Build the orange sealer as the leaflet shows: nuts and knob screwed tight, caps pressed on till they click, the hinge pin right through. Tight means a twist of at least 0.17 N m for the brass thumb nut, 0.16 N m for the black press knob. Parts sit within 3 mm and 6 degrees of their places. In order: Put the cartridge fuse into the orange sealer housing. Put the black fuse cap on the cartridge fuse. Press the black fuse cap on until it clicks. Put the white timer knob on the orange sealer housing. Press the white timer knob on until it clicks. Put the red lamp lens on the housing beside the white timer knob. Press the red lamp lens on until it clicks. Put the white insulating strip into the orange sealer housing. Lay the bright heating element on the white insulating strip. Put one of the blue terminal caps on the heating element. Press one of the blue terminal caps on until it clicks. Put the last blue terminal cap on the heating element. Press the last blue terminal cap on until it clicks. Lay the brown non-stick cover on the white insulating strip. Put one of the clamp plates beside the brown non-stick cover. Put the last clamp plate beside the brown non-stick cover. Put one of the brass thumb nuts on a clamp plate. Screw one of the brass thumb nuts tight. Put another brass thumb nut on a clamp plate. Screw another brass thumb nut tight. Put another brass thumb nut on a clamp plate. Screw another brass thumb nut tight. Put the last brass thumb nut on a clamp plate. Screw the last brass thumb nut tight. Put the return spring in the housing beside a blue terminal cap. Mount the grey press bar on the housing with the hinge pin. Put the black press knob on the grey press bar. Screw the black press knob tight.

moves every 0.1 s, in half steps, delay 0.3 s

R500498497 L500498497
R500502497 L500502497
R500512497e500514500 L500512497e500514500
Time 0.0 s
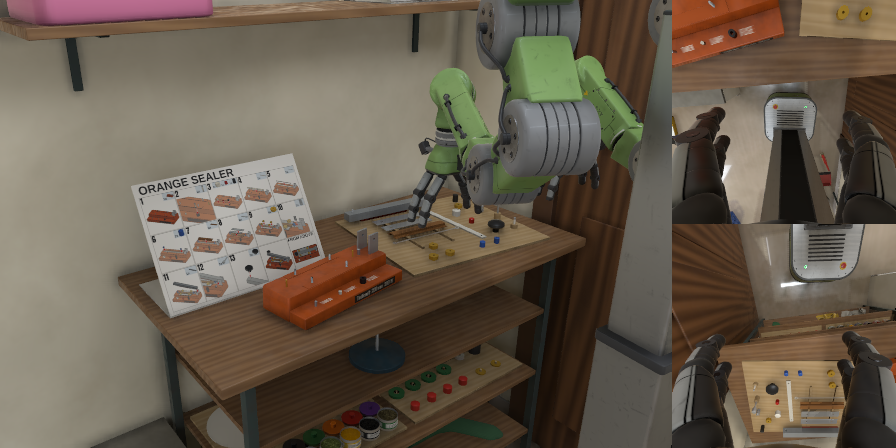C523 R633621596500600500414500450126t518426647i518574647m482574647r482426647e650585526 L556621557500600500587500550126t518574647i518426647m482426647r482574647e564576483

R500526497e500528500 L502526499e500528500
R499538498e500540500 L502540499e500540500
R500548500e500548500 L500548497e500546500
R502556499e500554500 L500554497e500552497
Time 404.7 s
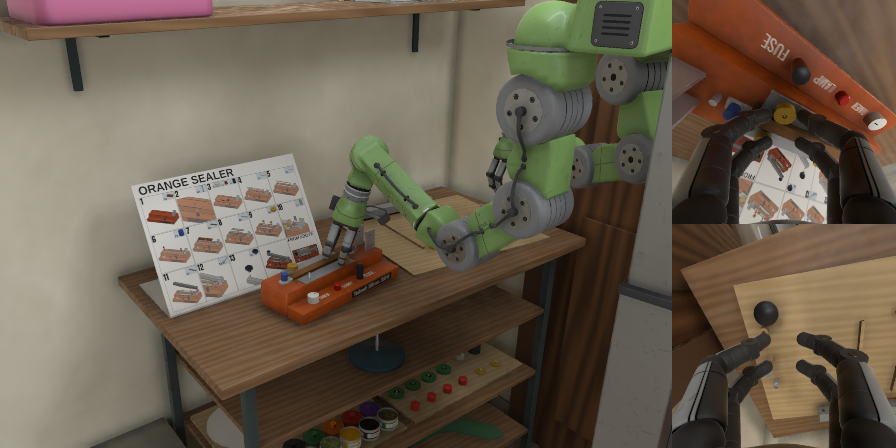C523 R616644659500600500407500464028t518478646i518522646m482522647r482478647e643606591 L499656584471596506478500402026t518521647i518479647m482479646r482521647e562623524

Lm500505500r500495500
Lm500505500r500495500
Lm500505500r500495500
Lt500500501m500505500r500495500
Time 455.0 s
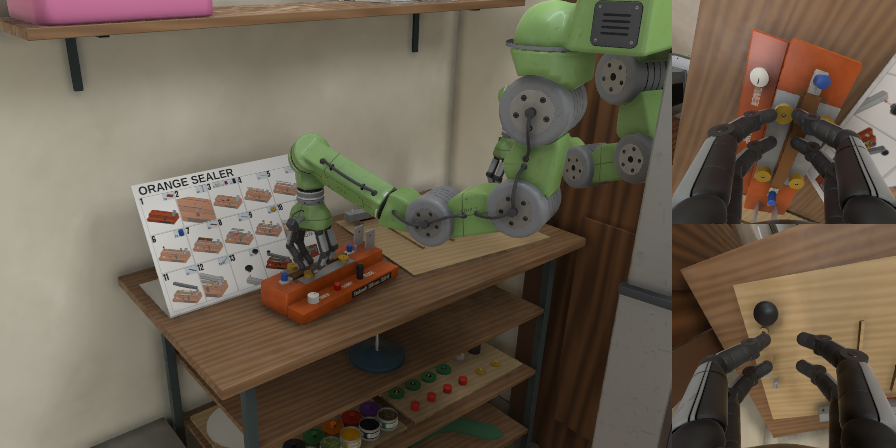C523 R616644659500600500407500464028t518478646i518522646m482522647r482478647e643606591 L485654567500600500408500539015t519515647i518485647m482484647r482516646e546610524

L488500492500384500500
L491500489500384500500
L492498486498382501500
L496498485500382500500
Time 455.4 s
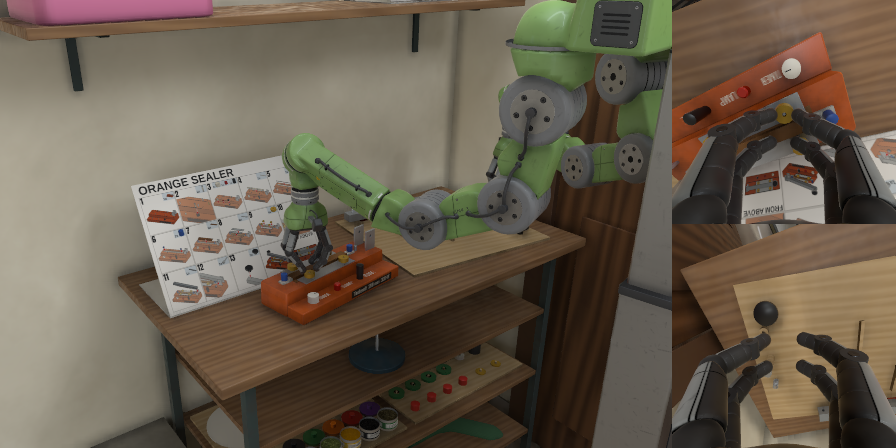C523 R616644659500600500407500464028t518478646i518522646m482522647r482478647e643606591 L482654566500600500409500457015t519515647i518485647m482484647r482516646e543612525

L498498484500384500500
L500498484500384500500
L503498485500384500500
L509500485500384500500
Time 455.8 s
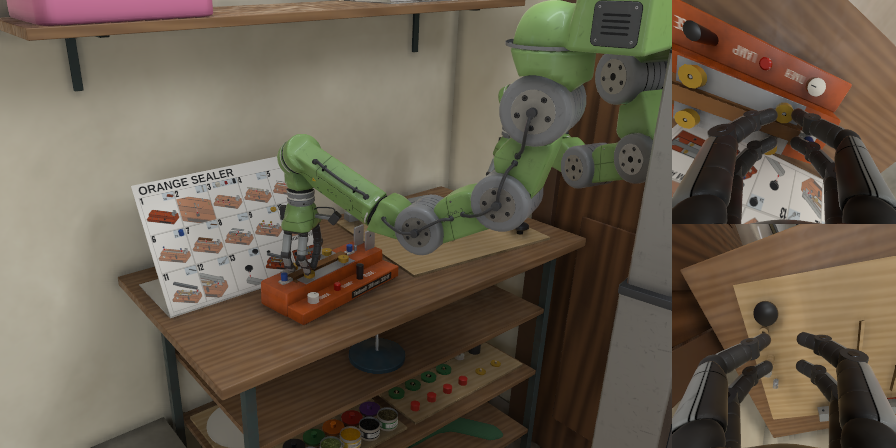C523 R616644659500600500407500464028t518478646i518522646m482522647r482478647e643606591 L480654564500600500472500404015t519515647i518485647m482484647r482516646e542615525

L510500487500384500500
L511498488500384500500
L513498490500384500500
L515502493500384500500
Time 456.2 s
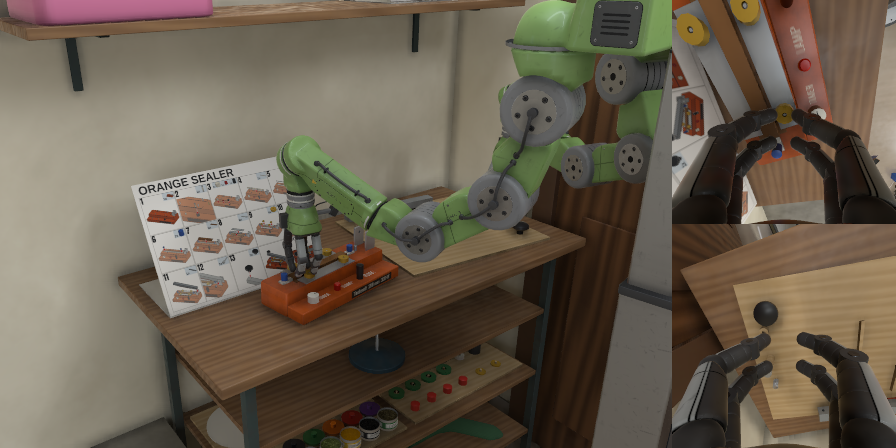C523 R616644659500600500407500464028t518478646i518522646m482522647r482478647e643606591 L480654561500600500552500415015t519515647i518485647m482484647r482516646e542618523

L515502496500392500500
L510502500500430500500
L504500499
L502498499500496500500
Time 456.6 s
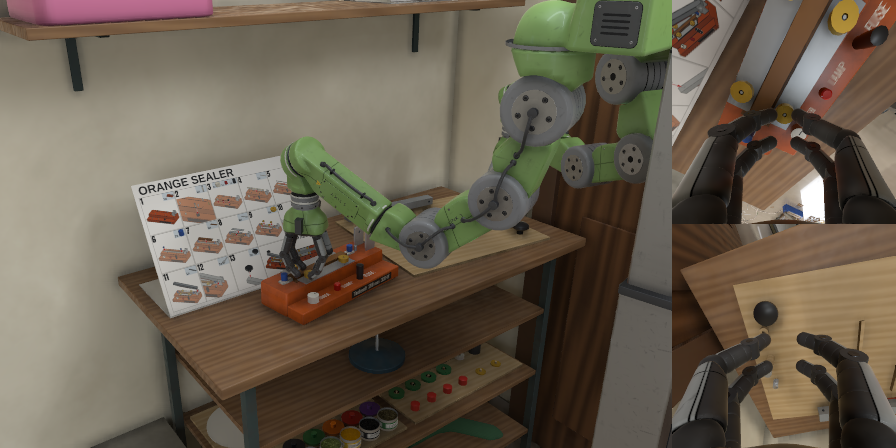C523 R616644659500600500407500464028t518478646i518522646m482522647r482478647e643606591 L482655560500600500598500482015t519515647i518485647m482484647r482516646e544620522

hold
hold
L499506498500512500500t500499500i500501500m500502500r500498500
L499512498500530500500t500496498i500505498m500505498r500495498
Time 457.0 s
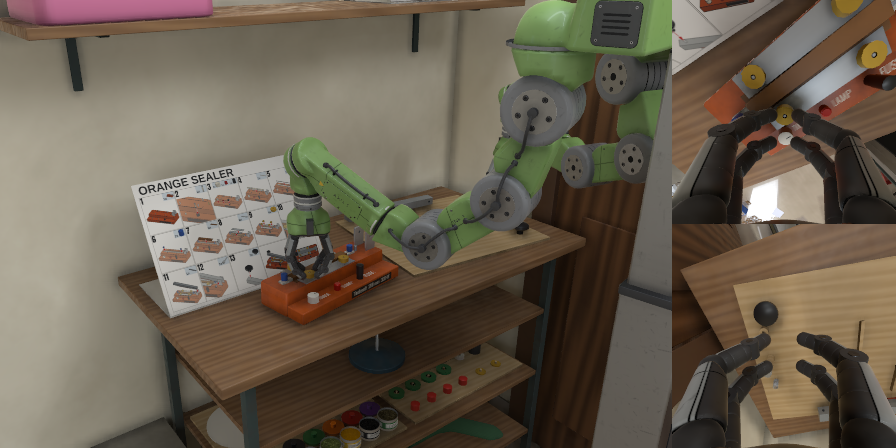C523 R616644659500600500407500464028t518478646i518522646m482522647r482478647e643606591 L484655560500600500599500513015t519515647i518485647m482484647r482516646e545620522

L494508499500566500500t500493497i500509497m500509497r500492497
L490506500500600500500
L487506503500620500500
L488506504500624500500
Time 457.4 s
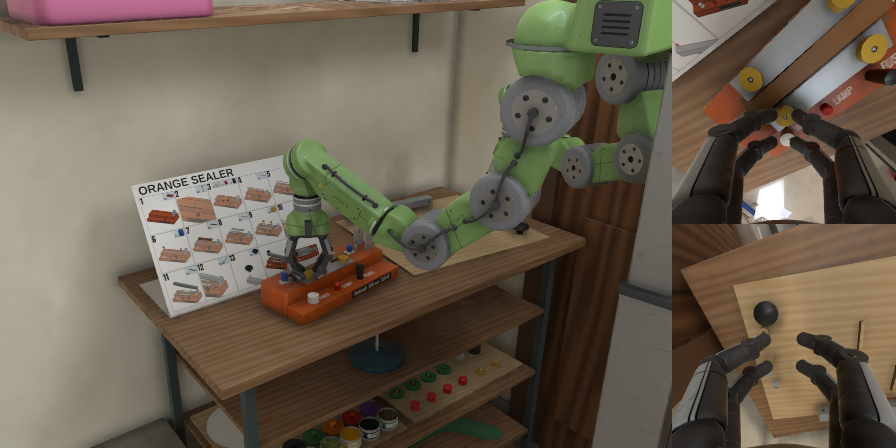C523 R616644659500600500407500464028t518478646i518522646m482522647r482478647e643606591 L483656560500600500600500503014t519515647i518485646m482486646r482514646e545621522

L491506505498624501500i500507498r500498500
L492506506498624501500t499495498i500508497m500502499r500497499
L495506509498624501500t499494498i500509496m500504498r500496498
L496506511498624501500
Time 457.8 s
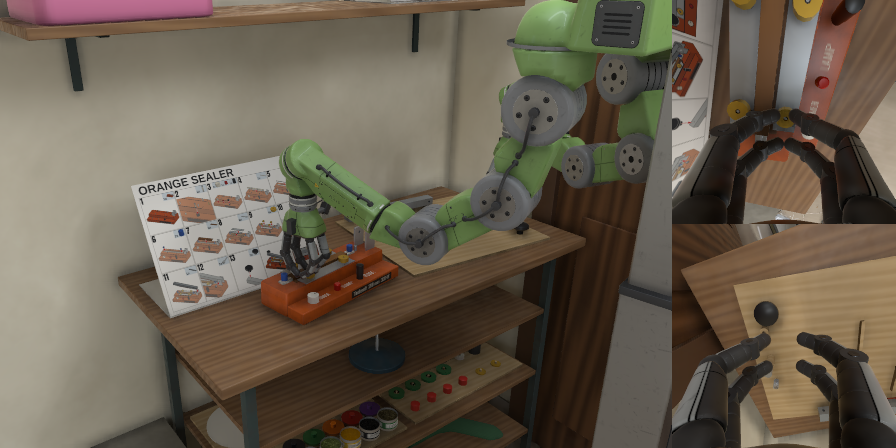C523 R617644659500600500407500464028t518478646i518522646m482522647r482478647e643606591 L481656561500600501573500432009t519512645i518488645m482493644r482508644e543618523

L499506511498624501500
L502506512501626502500
L505506509501626502500t499493498i500510497r500496499
L507506509501624502500
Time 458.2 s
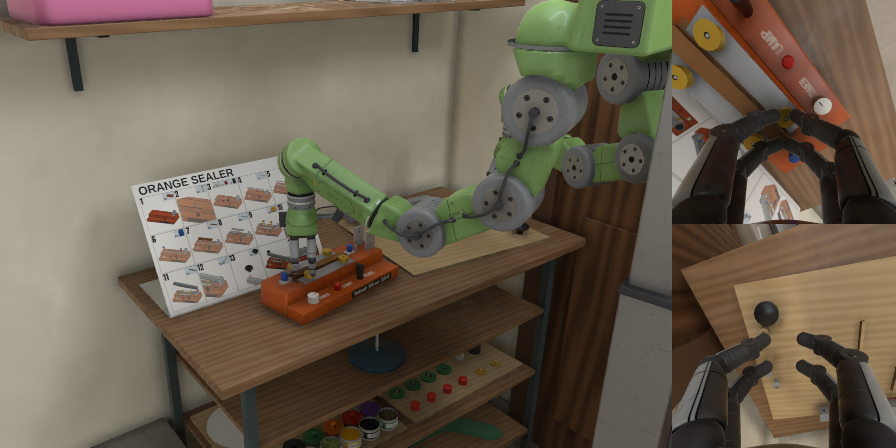C523 R617644659500600500407500464028t518478646i518522646m482522647r482478647e643606591 L480656564501600500495500400008t519512645i518488645m482493643r482507643e542615524

L509506508501624502500
L512508506500626500500t499495498i500509497m500503499r500498499
L512508503501626502500t499497499i500507498m500500501r500501500
L516508500501624502500t499499500i500505499m500498501r500503501
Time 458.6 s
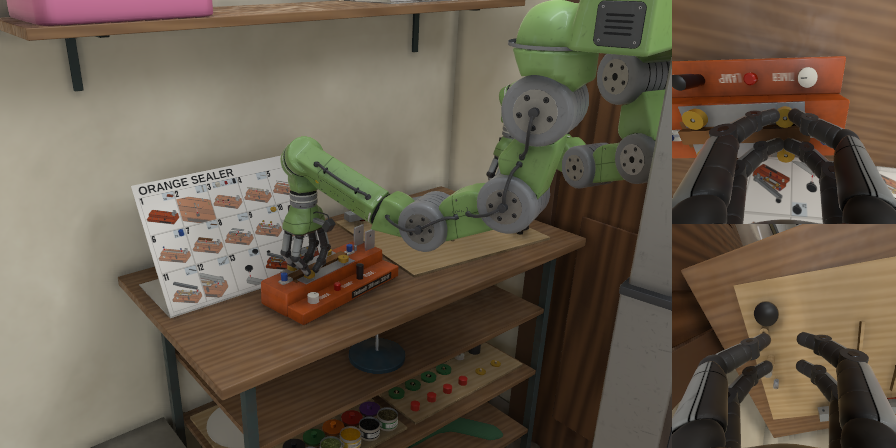C523 R617644658500600500407500464028t518478646i518522646m482522647r482478647e643606591 L482656566500600500419500441008t519511645i518487645m482494643r482506643e543612525

L516508498500624500500t499500500i500503499m500496501r500504501
L513508494502626499500t499501500m500496501r500504501
L514508492502624499500i500502500m500496501r500504501
L511506488502616499500t499500500i500504499m500499500r500500501
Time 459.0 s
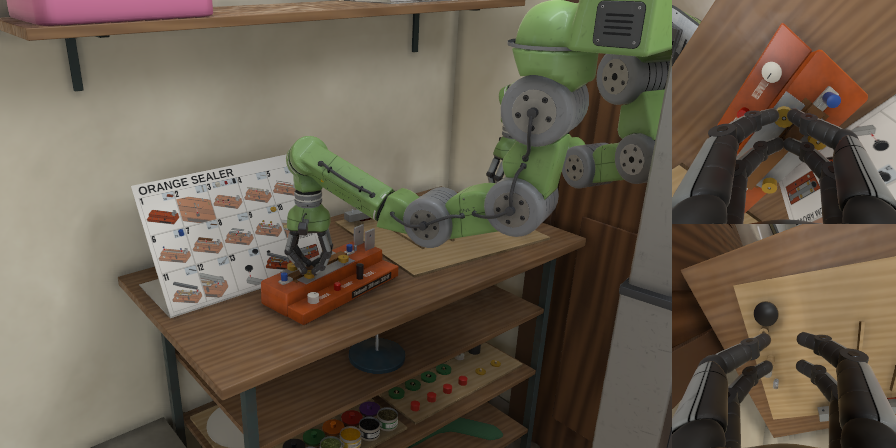C523 R616644658500600500407500464028t518478646i518522646m482522647r482478647e643606591 L484656566500600500403500525009t519511645i518487645m482493644r482508644e546610524

L509506493502576499500t500497499i500509497m500505498r500494498
L505508496502532499500t500495498i500512496m500509497r500491497
Lt500494498m500508497
hold
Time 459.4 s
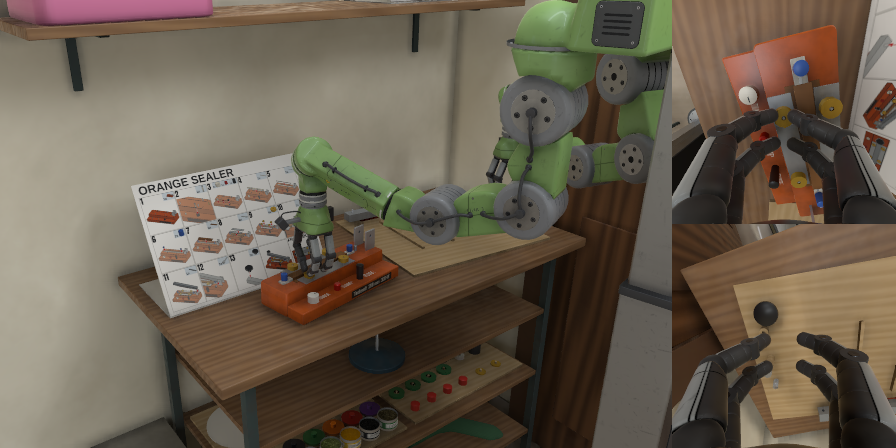C523 R616644658500600500407500464028t518478646i518522646m482522647r482478647e643606591 L486656565499600500456500590009t518511645i518486645m482489645r482512645e549608522

L504506499t500495498m500503498
L503498500500494497500t500499499i500507498m500499500r500501500
L503492500500482497500t500506501i500499500m500491502r500509502
L499490506503452495500t500510501i500493501m500486503r500514503
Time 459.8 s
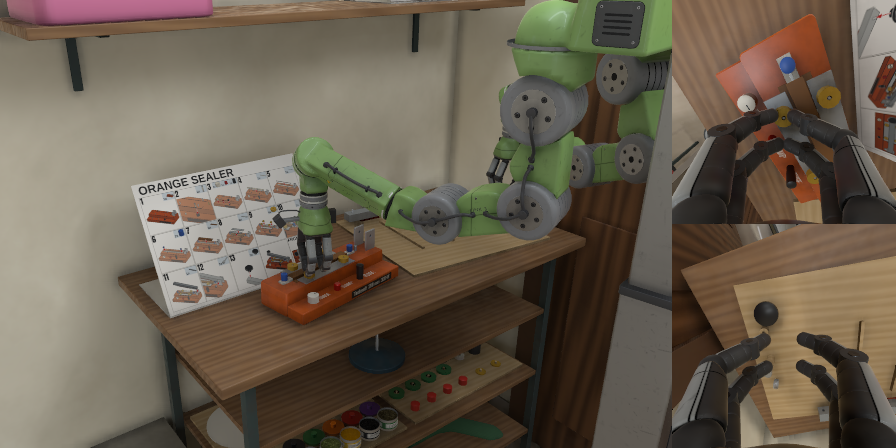C523 R617644658500600500407500464028t518478646i518522646m482522647r482478647e643606591 L486656564499600500468500595009t519511645i518486645m482494643r482506643e549607522

L496492508505420493500t500510502i500491501m500487503r500513503
L495496507508402491500m500491502r500509502
L494496505509398493500
L490496503511400494500i500499500
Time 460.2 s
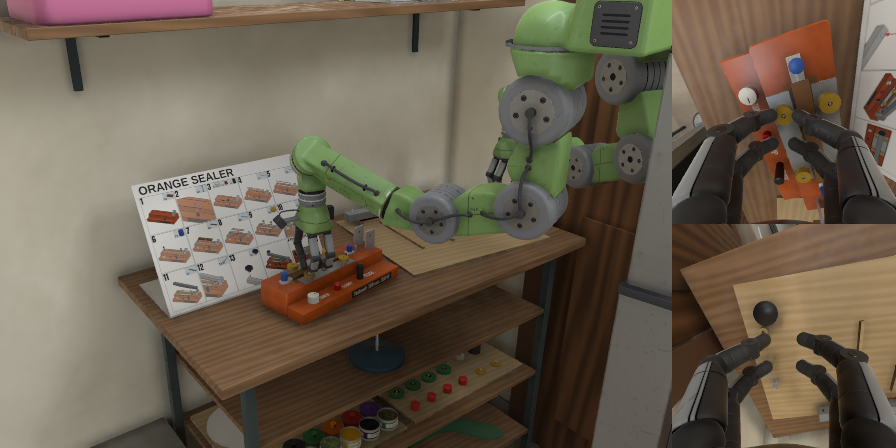C523 R616644659500600500407500464028t518478646i518522646m482522647r482478647e643606591 L486655565502600501447500585019t519518646i518483646m482484645r482516645e548607522

L488498502512400496500
L490498500512400498500
L490498497513400500500
L491498495512398503500
